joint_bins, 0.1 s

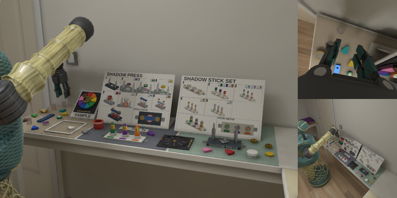R joints 119 -16 64 82 -65 -58 62, 635 410 110, 17 10 -98, 44 -90 -2, 47. Torso joints 575. Base. Camera -273 -1293 584, 67 69 -27, 71 -70 -1

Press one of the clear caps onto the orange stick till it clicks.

122 123 130 118 124 125 127 106 127 128 128 128
